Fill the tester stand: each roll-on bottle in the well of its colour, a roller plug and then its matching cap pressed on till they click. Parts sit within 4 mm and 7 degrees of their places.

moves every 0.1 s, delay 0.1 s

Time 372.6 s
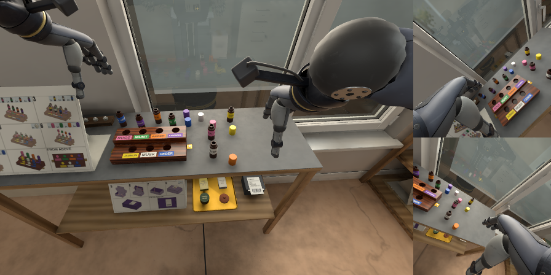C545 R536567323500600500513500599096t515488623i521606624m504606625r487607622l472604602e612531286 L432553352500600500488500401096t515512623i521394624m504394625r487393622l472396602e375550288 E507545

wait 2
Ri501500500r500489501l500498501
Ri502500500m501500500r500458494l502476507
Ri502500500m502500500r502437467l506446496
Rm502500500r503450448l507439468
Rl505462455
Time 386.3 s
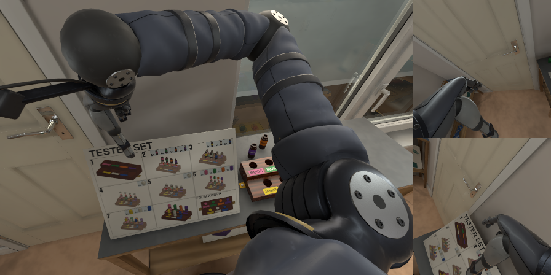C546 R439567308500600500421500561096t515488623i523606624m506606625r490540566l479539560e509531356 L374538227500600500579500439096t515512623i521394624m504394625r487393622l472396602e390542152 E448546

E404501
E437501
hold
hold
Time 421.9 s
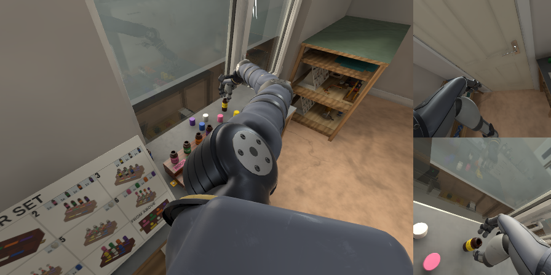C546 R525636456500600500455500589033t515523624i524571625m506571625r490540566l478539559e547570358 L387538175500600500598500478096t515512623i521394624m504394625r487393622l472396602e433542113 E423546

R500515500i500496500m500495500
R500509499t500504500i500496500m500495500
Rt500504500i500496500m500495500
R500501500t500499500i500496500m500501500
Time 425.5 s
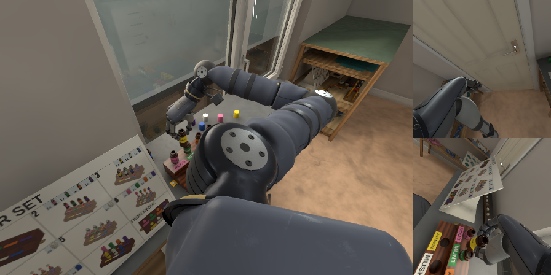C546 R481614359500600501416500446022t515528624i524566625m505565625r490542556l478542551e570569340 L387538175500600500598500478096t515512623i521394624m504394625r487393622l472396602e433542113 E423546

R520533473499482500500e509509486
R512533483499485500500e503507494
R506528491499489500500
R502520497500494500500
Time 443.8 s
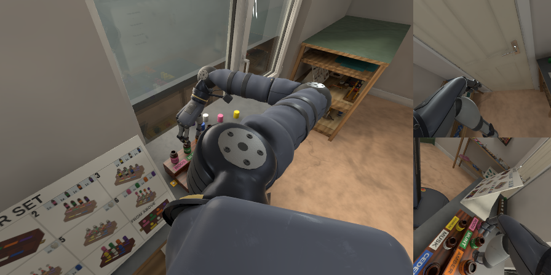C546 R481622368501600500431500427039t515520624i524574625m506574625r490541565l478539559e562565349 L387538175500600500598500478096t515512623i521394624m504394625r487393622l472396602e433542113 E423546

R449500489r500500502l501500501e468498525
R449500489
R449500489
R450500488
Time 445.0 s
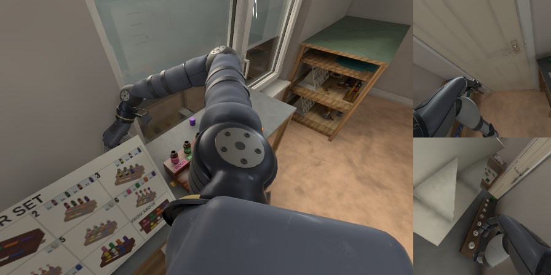C546 R423632355501600500431500427039t515520624i524574625m506574625r490541566l479539560e511553370 L387538175500600500598500478096t515512623i521394624m504394625r487393622l472396602e433542113 E423546

R497519499
R500510500
hold
R500501500
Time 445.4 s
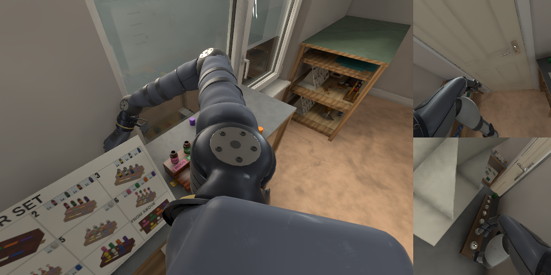C546 R421640355500600500431500427039t515520624i524574625m506574625r490541566l479539560e505555370 L387538175500600500598500478096t515512623i521394624m504394625r487393622l472396602e433542113 E423546

hold
hold
R501500500
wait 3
R499508501t500505500i500496500m500495500
R499515502
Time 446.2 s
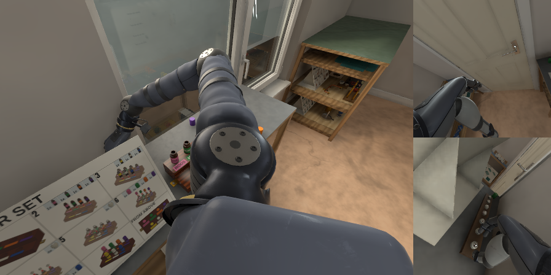C546 R421640355500600500431500427039t515520624i524574625m506574625r490541566l479539560e505555370 L387538175500600500598500478096t515512623i521394624m504394625r487393622l472396602e433542113 E423546

R499517502i500496500m500495500
R499515501t500504500i500496500m500495500
R500510500i500496500m500495500
R500506500t500504500i500496500m500495500
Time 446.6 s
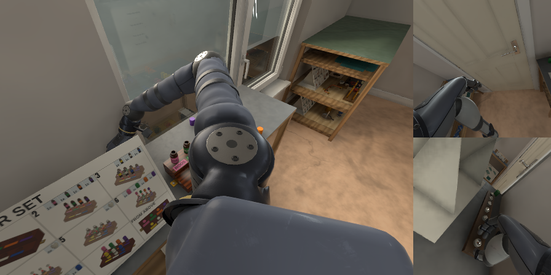C546 R421647355500600500431500427027t515525624i524568625m506567625r490541566l479539560e501557370 L387538175500600500598500478096t515512623i521394624m504394625r487393622l472396602e433542113 E423546

Rt500504500i500496500m500495500
Rt500504500i500496500m500495500
Rt500505500i500496500m500495500
Rt500505500i500496500m500497500
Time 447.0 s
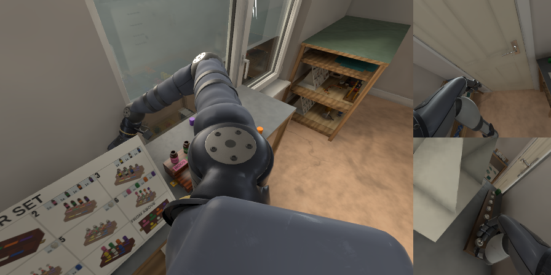C546 R421648355500600500431500427019t515528624i524564625m506562625r490541566l479539560e501557370 L387538175500600500598500478096t515512623i521394624m504394625r487393622l472396602e433542113 E423546

Rt500505500i500496500m500500499
Rt500501499i500496500
Ri500495500
Rt500507498i499498499m500496499r500500499
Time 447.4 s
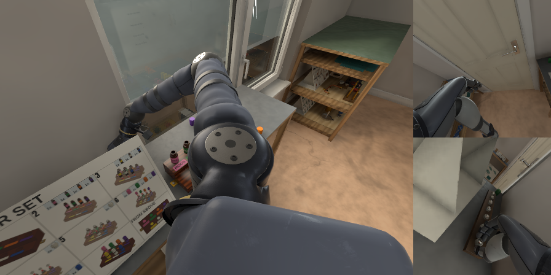C546 R421648355500600500431500427015t515531624i524560626m506561625r490541566l479539560e501557370 L387538175500600500598500478096t515512623i521394624m504394625r487393622l472396602e433542113 E423546

R500499500t501515496i499496498m500493498r500500497l500500498
R501489501t502522494i498493497m500491497
R501476502t502521493i498491497m499490496r500500497l501500497
R505463505t502519493r500500497
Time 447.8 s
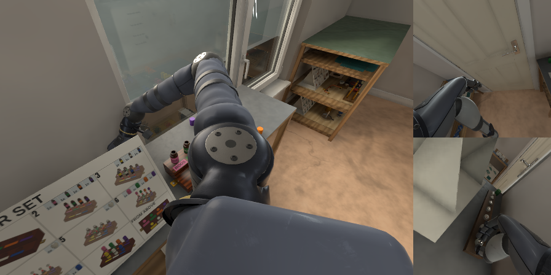C546 R421646355500600500431500427011t515533624i524559625m507560625r490541564l478539558e502557370 L387538175500600500598500478096t515512623i521394624m504394625r487393622l472396602e433542113 E423546

R510455510i498490496m499489495l501501498
R517455518t502518494r500500497l501501498
R523460524l500500498
R529467529500501499500r500501497l500500498
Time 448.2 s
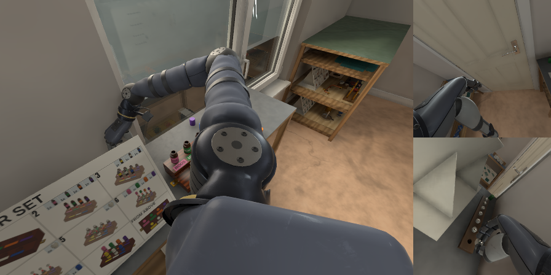C546 R426626361500600500431500427011t515534624i524559625m506560625r490540561l479540555e516554370 L387538175500600500598500478096t515512623i521394624m504394625r487393622l472396602e433542113 E423546

R535474530
R541482525500502500500r500501497l500501498
R546489516499504500500
R547495497499506500500
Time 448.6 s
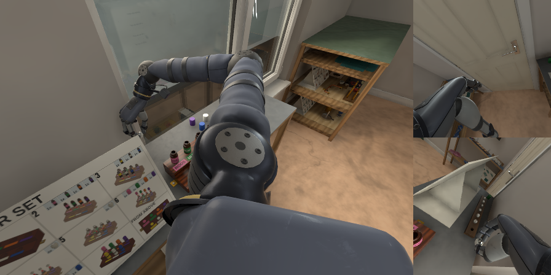C546 R442616373499600500429500430011t515533624i524559625m506559625r490541558l478541552e533557366 L387538175500600500598500478096t515512623i521394624m504394625r487393622l472396602e433542113 E423546

R546499480500507499500t501519493r500501499l500501499e551511478
R542500470500506499500e550512474
R537501467500506500500
R529504471500505500500
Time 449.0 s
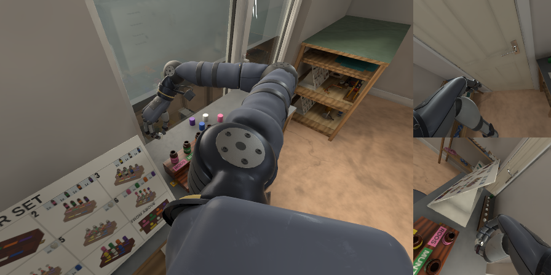C546 R461616364500600500423500436011t515533624i524559625m506559625r490542556l478542551e554561355 L387538175500600500598500478096t515512623i521394624m504394625r487393622l472396602e433542113 E423546

R521507478500504499500
R511508488
R504508496
R500505500499500500500
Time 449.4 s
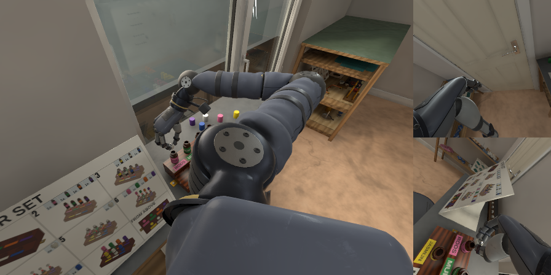C546 R469618356500600501420500440011t515533624i524559625m506559625r490542556l478542551e561561350 L387538175500600500598500478096t515512623i521394624m504394625r487393622l472396602e433542113 E423546

hold
hold
hold
R501505501t502527489i498487495m500486493r500501500
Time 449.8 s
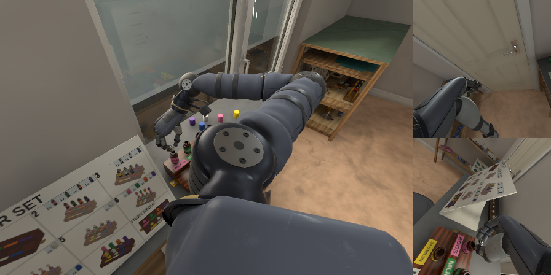C546 R469619356500600500420500440011t515533624i524559625m506559625r490542556l478542551e561561350 L387538175500600500598500478096t515512623i521394624m504394625r487393622l472396602e433542113 E423546

R501510501t503531486i497485494m500484491
R500512501t503532486m499483491
R500511500
R500511500r499500499
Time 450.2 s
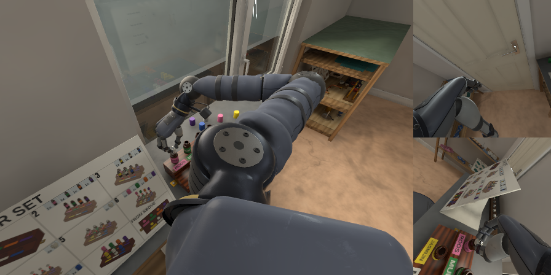C546 R469623357500600500420500440010t515534624i523559625m506559625r490543556l478542551e560561351 L387538175500600500598500478096t515512623i521394624m504394625r487393622l472396602e433542113 E423546

R500512500
R500512500
R501514501
R501514501t504533485m501485493
